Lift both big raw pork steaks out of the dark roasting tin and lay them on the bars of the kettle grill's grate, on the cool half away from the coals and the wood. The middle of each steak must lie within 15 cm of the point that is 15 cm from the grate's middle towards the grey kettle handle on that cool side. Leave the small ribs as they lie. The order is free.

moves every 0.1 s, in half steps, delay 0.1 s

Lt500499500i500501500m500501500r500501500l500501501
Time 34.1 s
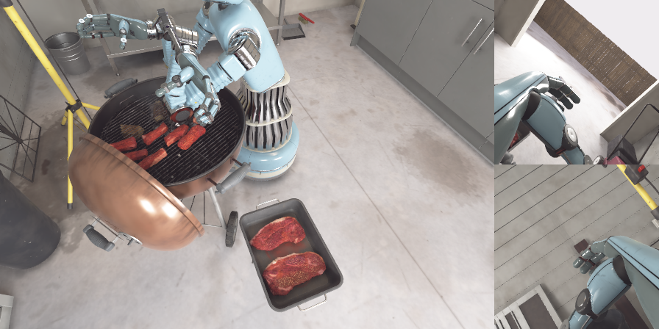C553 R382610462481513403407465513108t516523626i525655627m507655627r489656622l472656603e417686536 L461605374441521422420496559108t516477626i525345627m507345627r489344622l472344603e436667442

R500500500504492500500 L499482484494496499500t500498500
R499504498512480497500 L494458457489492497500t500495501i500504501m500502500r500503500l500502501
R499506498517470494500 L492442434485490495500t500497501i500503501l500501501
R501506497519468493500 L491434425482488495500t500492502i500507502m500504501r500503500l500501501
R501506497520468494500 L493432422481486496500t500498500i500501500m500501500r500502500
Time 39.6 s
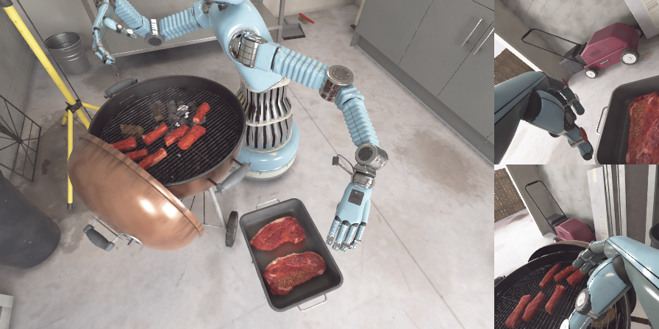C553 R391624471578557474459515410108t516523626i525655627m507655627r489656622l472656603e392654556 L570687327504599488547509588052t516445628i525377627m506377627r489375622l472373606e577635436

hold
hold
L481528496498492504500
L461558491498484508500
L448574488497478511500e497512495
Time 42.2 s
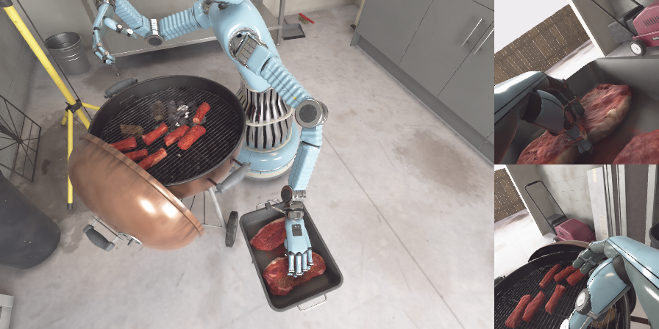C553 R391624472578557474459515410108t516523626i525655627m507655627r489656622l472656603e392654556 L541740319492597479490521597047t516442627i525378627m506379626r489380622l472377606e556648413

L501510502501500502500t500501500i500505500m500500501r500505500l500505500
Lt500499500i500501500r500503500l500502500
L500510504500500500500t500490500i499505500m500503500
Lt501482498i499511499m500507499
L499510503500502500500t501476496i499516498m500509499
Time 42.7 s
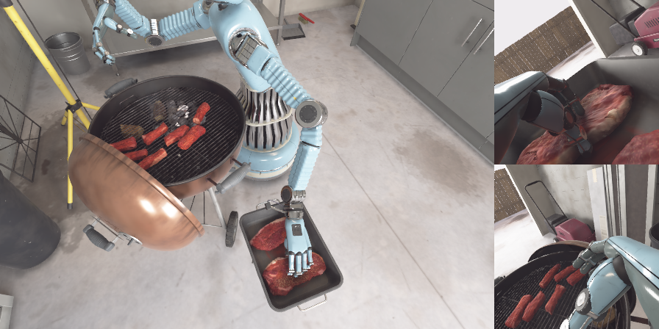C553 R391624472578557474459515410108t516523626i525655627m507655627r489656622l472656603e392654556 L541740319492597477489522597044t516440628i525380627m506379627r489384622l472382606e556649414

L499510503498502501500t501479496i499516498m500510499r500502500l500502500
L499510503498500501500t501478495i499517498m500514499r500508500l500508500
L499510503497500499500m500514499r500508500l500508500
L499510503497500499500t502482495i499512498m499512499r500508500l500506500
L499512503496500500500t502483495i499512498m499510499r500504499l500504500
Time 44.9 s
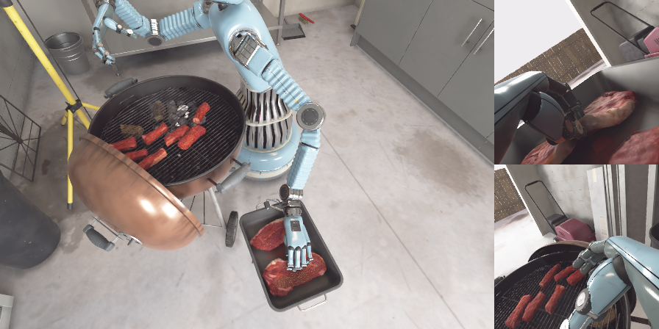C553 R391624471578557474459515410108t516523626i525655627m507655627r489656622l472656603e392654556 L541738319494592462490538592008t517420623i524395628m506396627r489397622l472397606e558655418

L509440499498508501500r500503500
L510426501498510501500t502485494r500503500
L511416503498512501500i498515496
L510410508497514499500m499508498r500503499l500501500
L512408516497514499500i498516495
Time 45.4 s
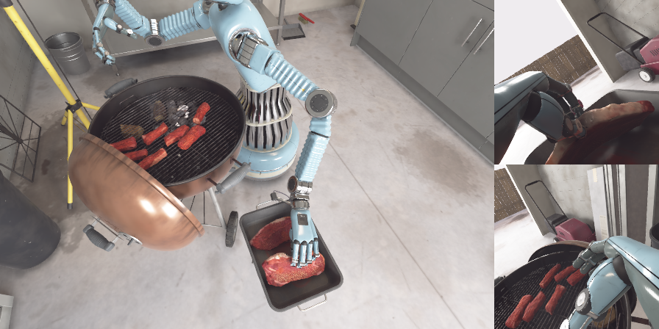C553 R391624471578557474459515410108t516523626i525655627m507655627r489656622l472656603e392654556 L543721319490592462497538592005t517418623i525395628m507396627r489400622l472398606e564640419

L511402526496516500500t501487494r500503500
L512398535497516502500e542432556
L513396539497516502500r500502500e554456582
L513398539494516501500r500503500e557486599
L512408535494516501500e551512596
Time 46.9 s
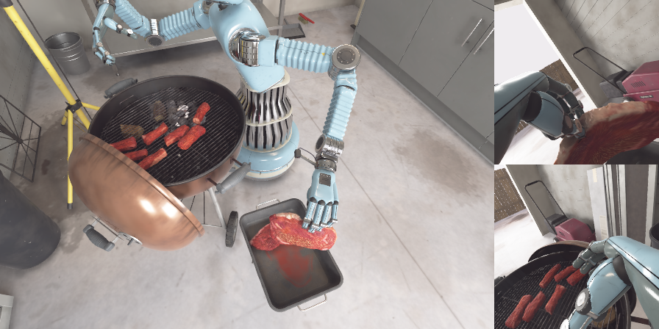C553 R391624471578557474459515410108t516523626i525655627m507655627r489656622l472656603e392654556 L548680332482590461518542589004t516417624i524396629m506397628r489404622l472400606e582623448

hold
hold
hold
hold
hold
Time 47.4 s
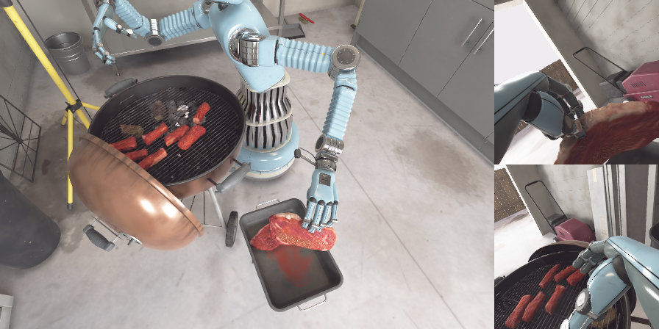C553 R391624471578557474459515410108t516523626i525655627m507655627r489656622l472656603e392654556 L547680332481590461518542589004t516417624i524396629m506397628r489404622l472400606e582624448

hold
L487474517498508501500
L475452535498516501500
L469434548497522502500e511598574
L463426554497526502500e503600569
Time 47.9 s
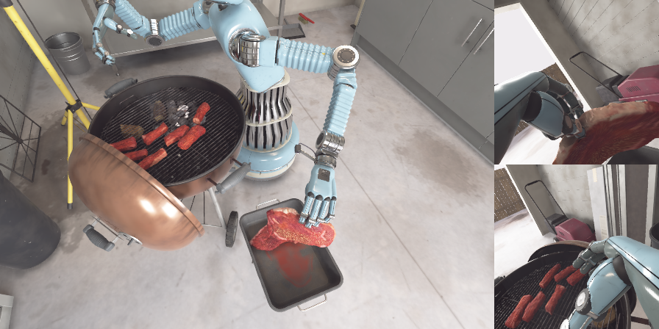C553 R391624471578557474459515410108t516523626i525655627m507655627r489656622l472656603e392654556 L544675336479590461523543587004t516417624i524396629m506397628r489403622l472400606e583628454

L459420559497528502500e498566549
L457416560497528502500e498534534
L456416561495530503500e499518524
L456418561495530503500
L455418559498530504500
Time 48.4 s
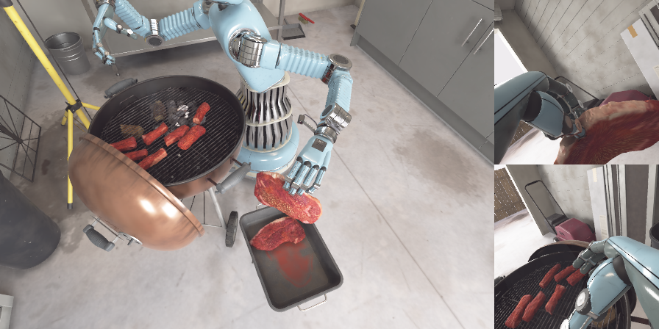C553 R391624471578557474459515410108t516523626i525655627m507655627r489656622l472656603e392654556 L533655351469589465543546578003t515417624i524396629m506397628r489404622l472400606e584642466

L453418560498532504500
L450422564497532502500
L448430568497534502500
L445438570499536503500e501492490
L440448573499536503500e501492490
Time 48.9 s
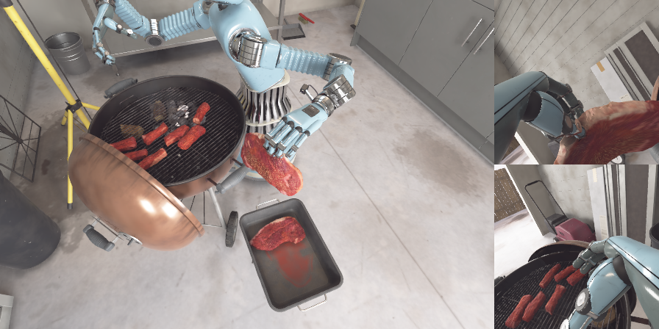C553 R391624471578557474459515410108t516523626i525655627m507655627r489656622l472656603e392654556 L520635368460587473563548561003t515417624i524396629m506397628r489404622l472400606e584641467

L437460577500538500500e500498486
L435474581500540500500e495512473
L433488582502540499500e494524475
L433502582503538498500i498516494e492518472
L432514580503538498500e493514474
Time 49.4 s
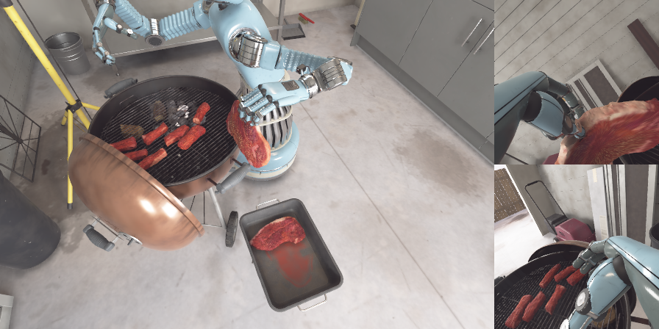C553 R391624471578557474459515410108t516523626i525655627m507655627r489656622l472656603e392654556 L503626389454588487580547537003t515417624i524396629m506397628r489404622l472400606e584641463

L434524579502538496500e492514472
L432532580502538496500t503486493e489520471
L433534577504538495500e490516466
L440538573504534495500e488514465
L447544566504530495500e491512470
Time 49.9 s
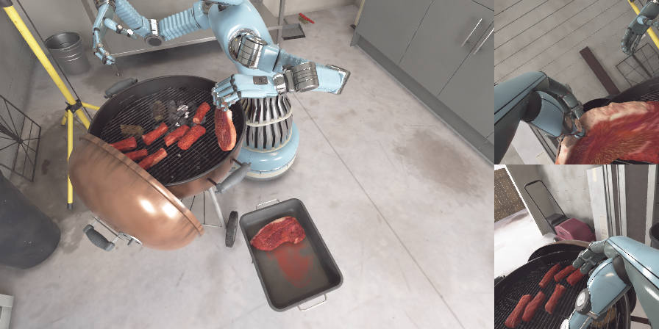C553 R391625471578557474459515410108t516523626i525655627m507655627r489656622l472656603e392655556 L484634411457590505590543508003t516416624i524397629m506397628r489404622l472400606e581646456

L457560548503522493500
L474570530500514493500
L489576516500508493500
L501574506499502491500
L519562500498500489500e502510525
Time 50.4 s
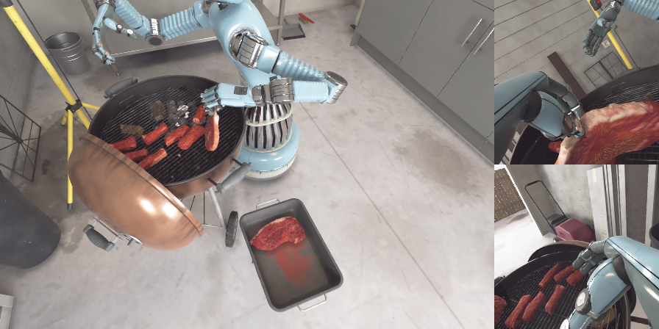C553 R391624471578557474459515410108t516523626i525655627m507655627r489656622l472656603e393654556 L475652423465593513593537492003t516416624i524397629m506397628r489404622l472400606e579652453

L531550500500500488500e505498527
L534546498500500488500e505498527
L533544500499500487500e505494523
L527544502499500487500i499515495e506492520
L522538501499500487500e504490510
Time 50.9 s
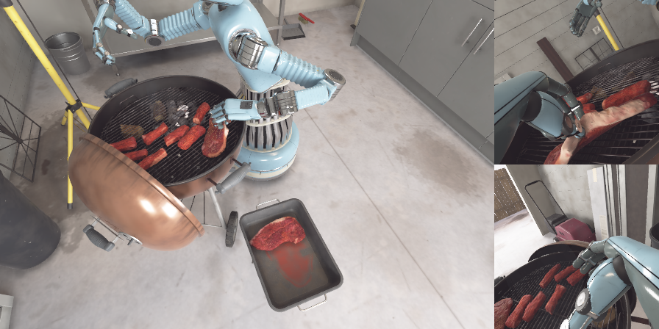C553 R391624471578557474459515410108t516523626i525655627m507655627r489656622l472656603e392654556 L482667422474596513596527492003t515417624i524397628m506397628r489404622l472400606e580653460

L512524500
L506506501m500508497
L503498501499500498500
L500498500r500501500
L500500500
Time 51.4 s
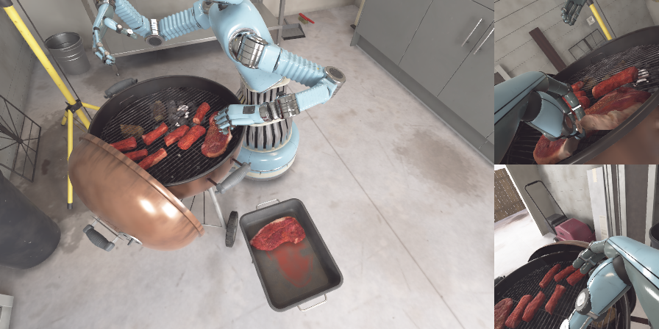C553 R391624472578557474459515410108t516523626i525655627m507655627r489656622l472656603e392654556 L486672422480597512597521492004t515419625i525398628m506398628r489404622l472400606e581653462

Lt502491497i498509497m500504498r500497500l500497500
L500500500t502501501i499498499m500496499r500489501l500490500
Lt501512502i500491500m500491500r500487501l501487500
Lt502511500i500491500m500491500r500487500l500489500
Lt501509499i500493500
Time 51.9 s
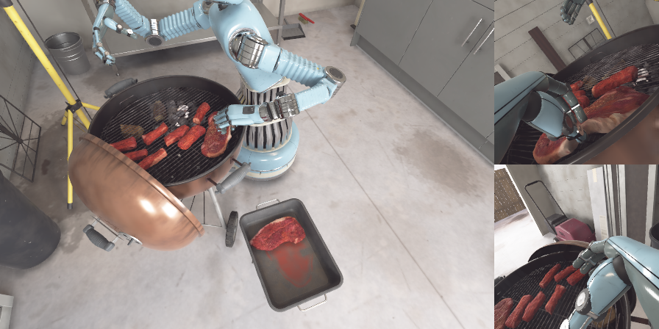C553 R391624471578557474459515410108t516523626i525655627m507655627r489656622l472656603e392654556 L486672422480597512597521492015t516424627i525394627m506393627r489394623l472390606e581652462

Lt500509500i500498500m500498500
Lt500503501
Lt499503499
Lt500496498
hold
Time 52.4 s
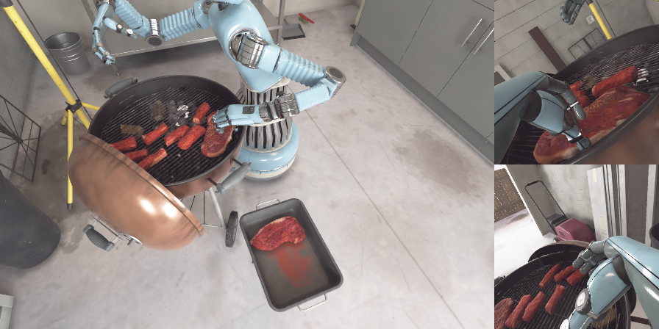C553 R391624471578557474459515410108t516523626i525655627m507655627r489656622l472656603e392654556 L486672422480597512597521492033t516437628i525388628m506387627r489387622l472385606e581652462

hold
hold
hold
L503466501t500503500i500497500m500498500r500497500l500497500
L507432500t500505500i500495500m500496500r500495500l500495500
L523416495499494498500r500496500
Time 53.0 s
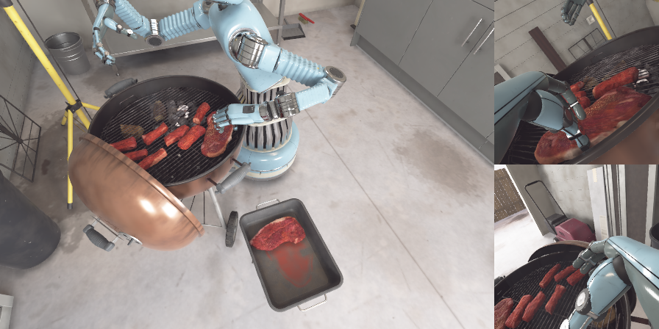C553 R391624471578557474459515410108t516523626i525655627m507655627r489656622l472656603e392654556 L486670422480597512597521492031t516435627i525387628m506387627r489386622l472384606e581651461

L544418487498486497500
L567434479497478495500
L583454471494472494500t500502500i500499500m500499500r500499500l500499500e505492553
L590464460493468493500e502498548
L586468449492468491500t500504500i500498500m500497500r500498500l500497500e503486536
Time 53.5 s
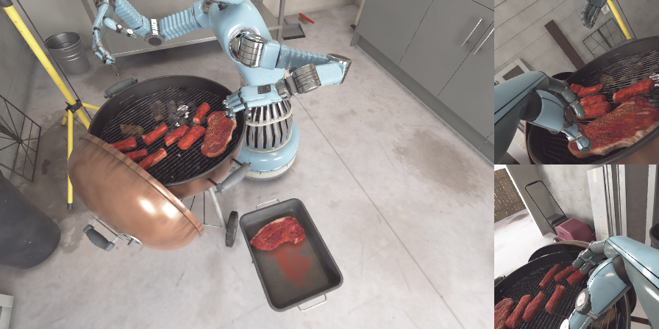C553 R391624472578557474459515410108t516523626i525655627m507655627r489656622l472656603e392654556 L500651418483598505598517506038t516438627i525383628m506383627r489382622l472380606e584642469

L574468437494466490500m500498500e501488506
L564468425494466490500t500504500i500497500m500497500r500497500l500497500e503486486
L553474415492466491500e504470481
L545482413492464491500t500504500i500498500m500497500r500497500l500498500
L544500420496464493500e501482487
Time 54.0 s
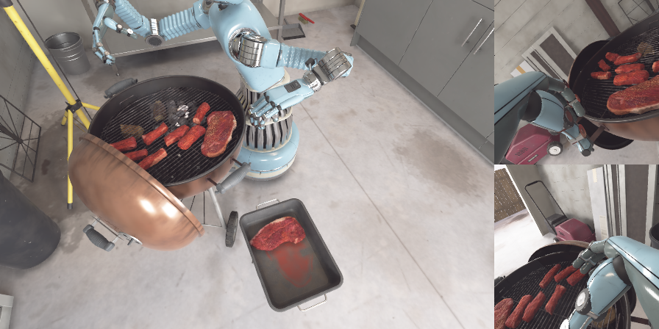C553 R391624471578557474459515410108t516523626i525655627m507655627r489656622l472656603e392654556 L519643399490599495593511535045t516441627i525379628m507380627r489379622l472376606e585637470

L547518428500464496500t500503500i500498500l500498500e498512485
L548534437501462497500e497524499
L549544443501462497500t500502500r500499500e498516508
L551548449503462498500e499512510
L550554452504462500500e499512510
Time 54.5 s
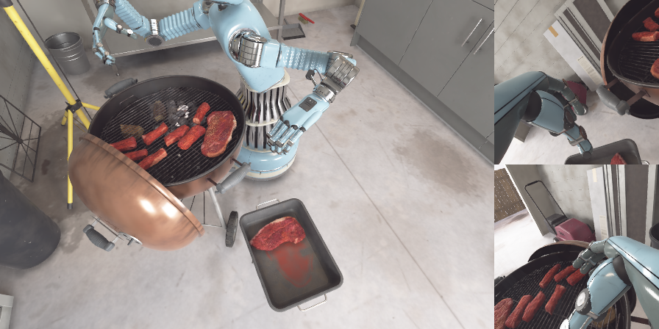C553 R391624471578557474459515410108t516523626i525655627m507655627r489656622l472656603e392654556 L532648380497600493576507564049t516443628i525377628m507378627r489377622l472374607e585638468

L550558455504462500500
L551560456504462500500t500501500m500499500
L552562458504462500500
L551562461504464500500
L549560465503466501500
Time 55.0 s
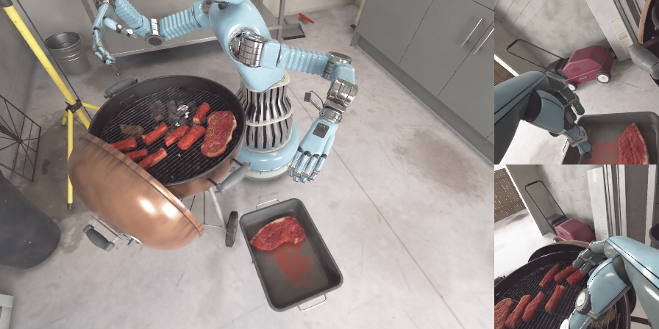C553 R391624471578557474459515410108t516523626i525655627m507655627r489656622l472656603e393654556 L545664368498600498550503587051t516444628i525377628m507377627r489376622l472374607e584641469

L542556469503468501500
L535546476504474500500
L524534482503482501500
L515520490500490500500
hold
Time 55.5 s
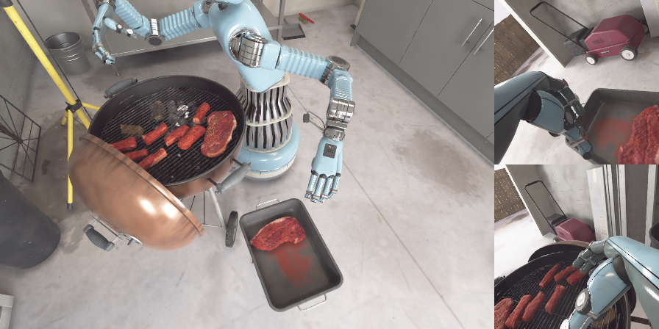C553 R391624471578557474459515410108t516523626i525655627m507655627r489656622l472656603e393654556 L555677361497600501526499597051t516445628i525377628m507377627r489376622l472374607e583645468

hold
hold
L487532487506488501500
L474566474509476504500
L465586467510470505500e479552454
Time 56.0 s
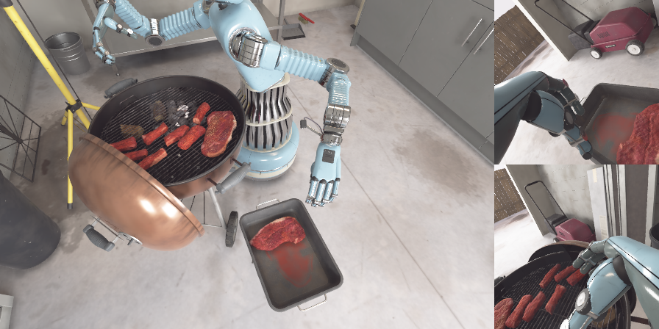C553 R391624472578557474459515410108t516523626i525655627m507655627r489656622l472656603e393654556 L554683358496600504519497598051t516445628i525377628m507377627r489376622l472374607e583646466

Re499502498 L463590467512468504500e471566450
L462594465512466504500
L462594465511466503500
L462596465511468503500
L462594465509470504500
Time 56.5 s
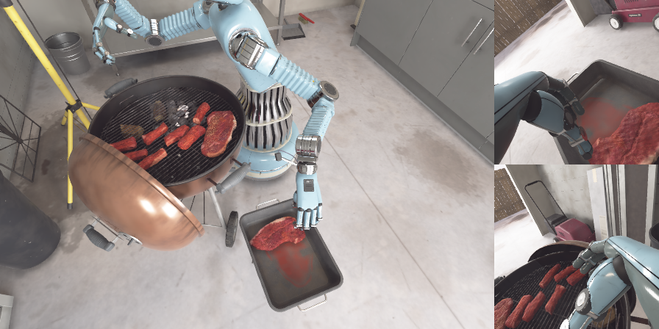C553 R391624471578557474459515410108t516523626i525655627m507655627r489656622l472656603e392654556 L544708350489599513489486598051t516445628i525377628m507377627r489376622l472374607e575662453

L466586469509474504500
L471576476508478502500
L479564482506484501500
L486552490503490501500
L491548494
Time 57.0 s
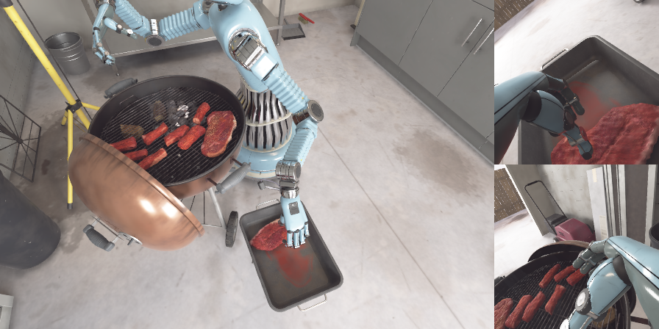C553 R391624471578557474459515410108t516523626i525655627m507655627r489656622l472656603e392655556 L536729343483597518470478593051t516445628i525377628m507377627r489376622l472374607e562676442

L495548496500496500500
L499546498
L500542500
L498526501
hold
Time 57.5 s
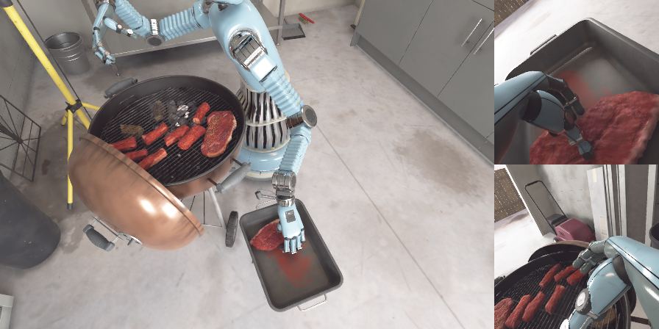C553 R391624471578557474459515410108t516523626i525655627m507655627r489656622l472656603e392654556 L535740342483597517468478592051t516445628i525377628m507377627r489376622l472374607e556681441

hold
Lt500495500i500505500m500505501r500505500l500504500
L501506502
Li500505500m500505500r500505500l500504500
Lt501500500i500505500m500505500r500505500l500505500
Li500505500m500505500r500505500
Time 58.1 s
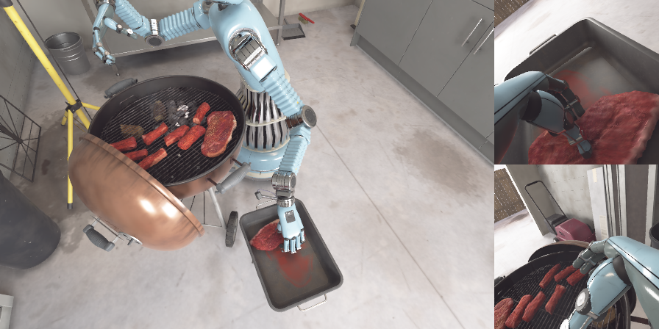C553 R391624472578557474459515410108t516523626i525655627m507655627r489656622l472656603e392655556 L535740342483597518468478592044t516443628i525382628m507383627r489382622l472378606e556681441

Li500505500m500505500r500505500l500505500
Li500505500m500505500r500505500l500505500
Li500505500m500505500r500505500l500505500
Li500505500m500505500r500505500l500505500
Li500505500m500505500r500505500l500505500
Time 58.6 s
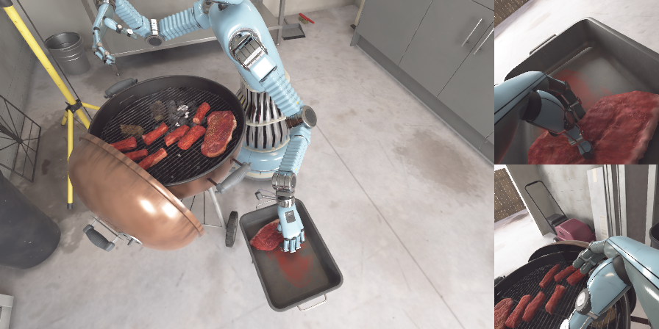C553 R391624472578557474459515410108t516523626i525655627m507655627r489656622l472656603e392655556 L535741342483597517468478592039t517445628i525388628m506390628r489389623l472387606e556681441

Lt499500500i500505500m500505500r500505500l500505500
Li500506500m500505500r500505500l500505500
Li500506499m500506499r500505500l500505500
Li499506499m500506499r500505500l500505500
Lt500499500i499506499m500506499r500505499l500505500
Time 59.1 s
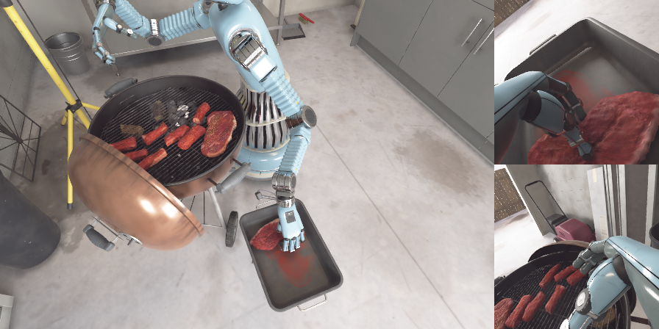C553 R391624471578557474459515410108t516523626i525655627m507655627r489656622l472656603e392655556 L535741342483597517468478592035t516446628i525393628m507396628r489395623l472395606e556681441

Li500506500m500505500r500506499l500505500
Lt500499500i500505500m500505500r500505500l500505500
Lt500499500i500505500m500505500r500505500l500506500
Lt500506498i500501499m500506499r500505500l500506500
Lm500506499r500505500
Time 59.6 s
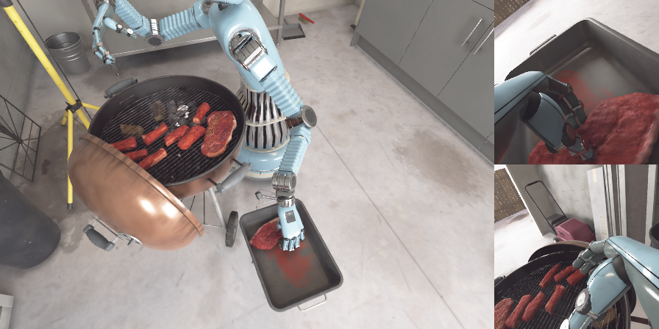C553 R391624472578557474459515410108t516523626i525655627m507655627r489656622l472656603e392654556 L535740342483597517468478592032t516448629i525398628m507402628r489401623l472404606e556681441

Lm500506499r500505500
Lt500502500m500506500r500505500
Lt500495502m499501500r500503499l500498500
Lt501464496i499506499m499503499
Lt502455491i498511497m499506497l500499500
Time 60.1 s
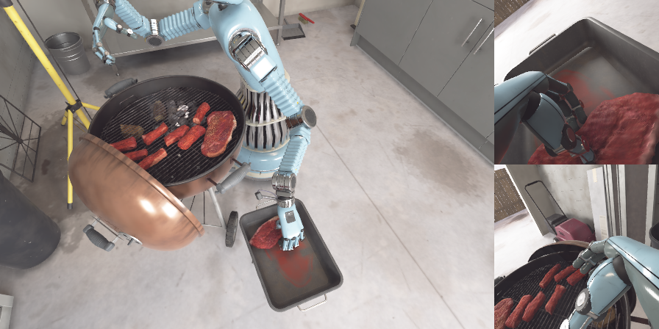C553 R391624472578557474459515410108t516523626i525655627m507655627r489656622l472656603e392655556 L535741342483597517468478592033t516451629i525398627m507406628r489407623l472405606e556681441

Lt503455487i498514496m500509496
Lr500504499
Lt502476490i498510497m499510496l500501500
L501508502t502477490i498510497m498511496l500502500
hold
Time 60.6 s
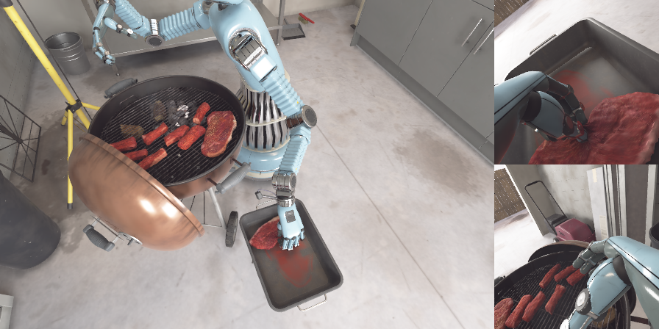C553 R391624472578557474459515410108t516523626i525655627m507655627r489656622l472656603e392655556 L535740342483597518468478592002t517423626i524404626m507404628r489406623l472405606e556681441

hold
hold
hold
hold
L500510500500500500500t502478490
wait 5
L499510503502498499500
hold
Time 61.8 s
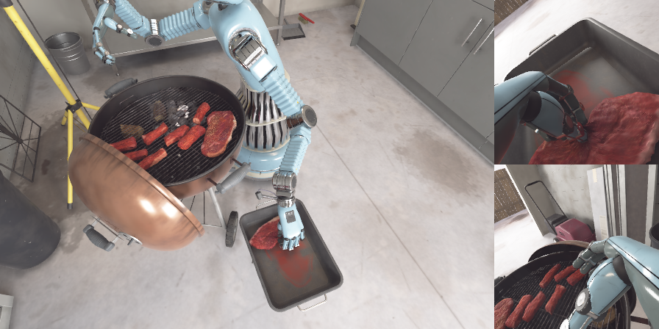C553 R391624472578557474459515410108t516523626i525655627m507655627r489656622l472656603e392655556 L535740342482597518468477592002t516423627i524404626m507405628r489406623l472407606e556681441

L501510502500500500500
hold
hold
hold
L501510502503498501500
hold
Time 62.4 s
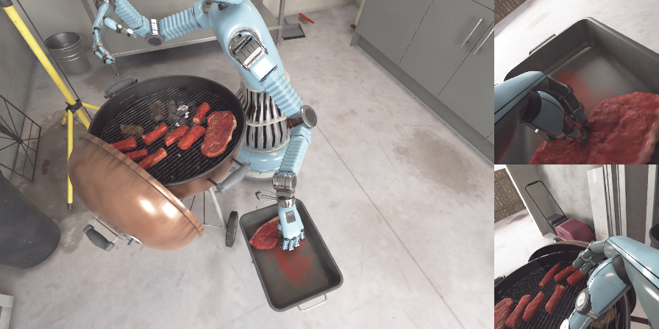C553 R391624472578557474459515410108t516523626i525655627m507655627r489656622l472656603e392655556 L535740342482597518468477592002t516423627i524404626m507405628r489406623l472407606e556681440

L499510503500500500500
hold
hold
L500498504
L499484506
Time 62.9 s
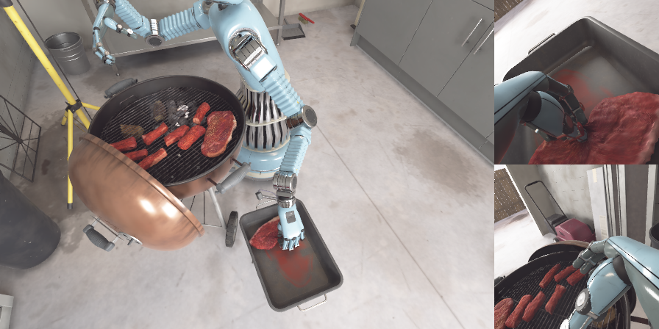C553 R391624472578557474459515410108t516523626i525655627m507655627r489656622l472656603e392655556 L535740342482596519468476592001t516422626i524404626m507405628r489406623l472407606e556681440

L499474506
L499466506497500499500
L503454505492502498500
L509440506488504496500
L514426508485506495500r500503499
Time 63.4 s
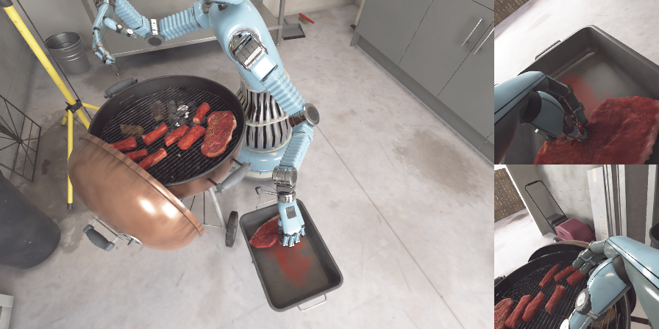C553 R391624471578557474459515410108t516523626i525655627m507655627r489656622l472656603e392654556 L535733343483597517469478592001t516422626i524404626m507404628r489407622l472407606e559679442

L519418507483508496500r500503499
L526412500481508496500r500503499
L535414492478508495500
L549418481478508495500r500503499
L558422473478508495500
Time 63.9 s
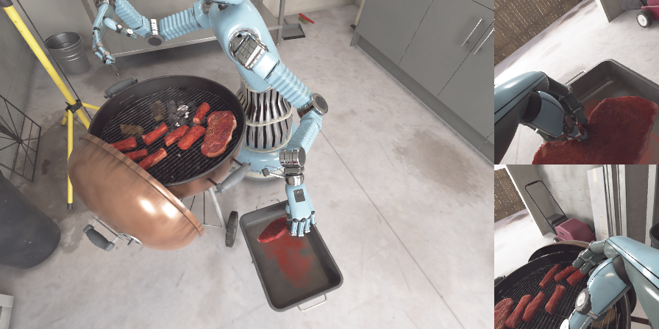C553 R391624471578557474459515410108t516523626i525655627m507655627r489656622l472656603e392654556 L542712343489599500474497597001t516422626i524404626m507404628r489409622l472407606e567673449

L557430471480508494500
L547444477482506495500
L528468487489504497500
L510488496
hold
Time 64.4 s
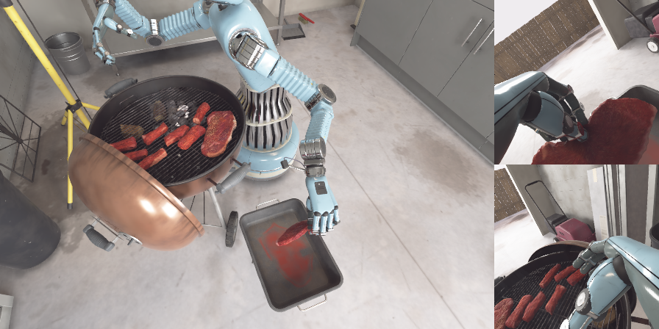C553 R391624471578557474459515410108t516523626i525655627m507655627r489656622l472656603e392654556 L555696336493599485481513597001t516422626i524404626m507404628r489409622l472407606e573665452

hold
hold
hold
hold
R501494502 L501494502
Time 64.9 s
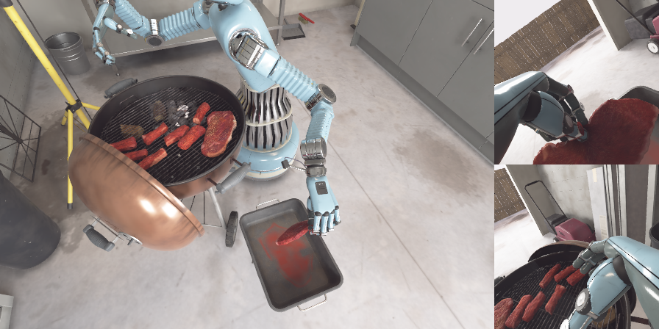C553 R391624471578557474459515410108t516523626i525655627m507655627r489656622l472656603e392654556 L555696336493599484481514597001t516422626i524404626m507405628r489409622l472407606e573665452

R501486502e503484505 L501488502e503490501
R503476501498500501500e508470509 L500478500499500503500e504484500
R504466502e512460511 L500466500e505478497
R501462502e514452510 L501460502e505474497
R501452502e514444508 L501452502e507470496
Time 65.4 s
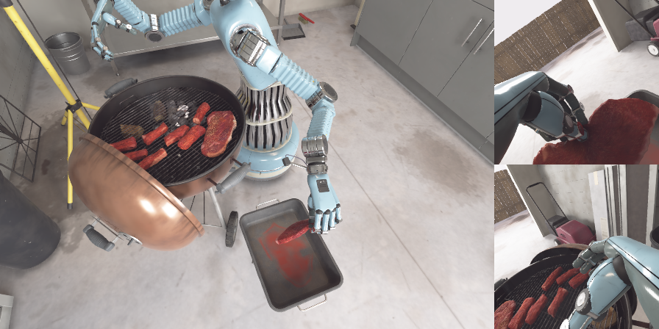C553 R391619471578557474459514410108t516523626i525655627m507655627r489656622l472656603e394649557 L555692336491598484480514597001t516422626i524404626m507405628r489409622l472407606e574662452

R501444502e512438504 L501444502e508466495
R501448502501500502500e512442504 L500446500e507466493
R501456502e514448503 L500454500e506468494
R501460502e517452504 L500458500e505470497
R501458502e517452504 L500456500e505470497
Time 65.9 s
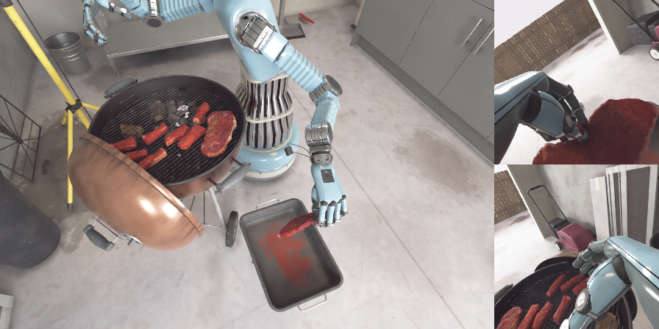C553 R391605472577558474459514410108t516523626i525655627m507655627r489656622l472656603e397633558 L555679336491598484480514597001t516422626i524404626m507405628r489409622l472407606e575654451

R501456502e515450505 L501454502e505468497
R500460500e515452505 L499456503e505470497
R500462500e515456502 L499460503e503472498
R501460502e514454500 L500458500e502470496
R501460502e515454502 L500456500e502468496
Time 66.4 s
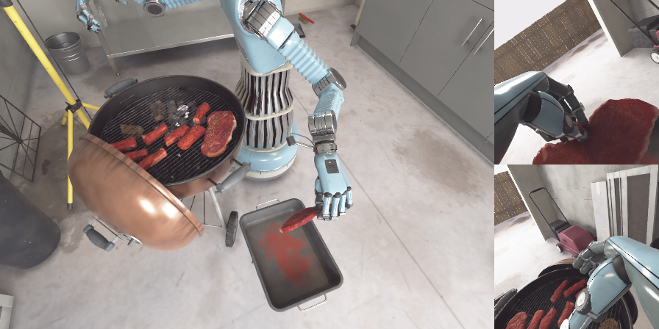C553 R392594472577558474459514410108t516523626i525655627m507655627r489656622l472656603e401619559 L555668336491598484480514597001t516422626i524404626m507405628r489409622l472407606e576646450

R501458502e515452502 L501454502e502466496
R498458501e514450500 L501454502e502466496
R498460501e513452501 L500456500e502468496
R500464500e513456501 L500460500e501470497
R500462500e513456501 L498460501e501470497
